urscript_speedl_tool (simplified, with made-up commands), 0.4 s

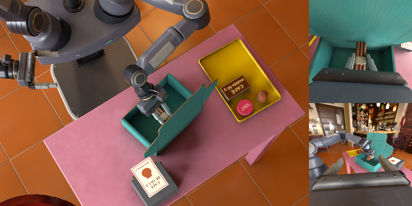R -379 1523 660, 100 7 2, 2 -9 -100, 110. L 2 1714 543, 47 77 -44, -68 0 -73, 32. Base. Camera 1813, -2 94 33, 100 2 0

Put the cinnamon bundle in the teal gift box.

right: speedl(in_tool([0.000, 0.000, 0.000, 0.00, 0.00, 0.00]), a=5)
right: rq_move(0)
left: speedl(in_tool([-0.093, 0.001, 0.111, -0.03, 0.02, 0.03]), a=5)
left: rq_move(185)
set_base([0.000, 0.000, 0.000])
